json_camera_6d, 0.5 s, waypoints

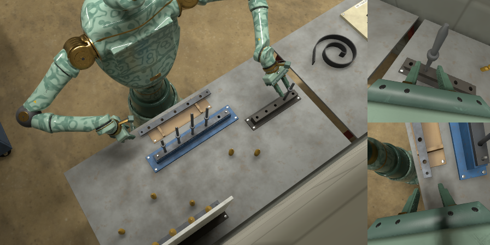R -246 44 1401, 33 17 93, 55 77 -34, 47. L 469 -147 1429, 57 73 38, -70 67 -24, 40. Base. Camera 1394, -4 -37 -93
{"right": {"position": [-0.246, 0.044, 1.401], "rotation": [0.771, -0.619, -0.154, 0.548, 0.766, -0.336], "gripper": 0.047}, "left": {"position": [0.469, -0.147, 1.429], "rotation": [0.427, 0.130, -0.895, -0.702, 0.671, -0.237], "gripper": 0.040}, "base": [0.000, 0.000, 0.000]}

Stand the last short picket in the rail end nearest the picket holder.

{"right": {"position": [-0.246, 0.044, 1.401], "rotation": [0.770, -0.619, -0.154, 0.548, 0.766, -0.336], "gripper": 0.047}, "left": {"position": [0.486, -0.129, 1.423], "rotation": [0.424, 0.131, -0.896, -0.704, 0.671, -0.235], "gripper": 0.040}, "base": [0.000, 0.000, 0.000]}
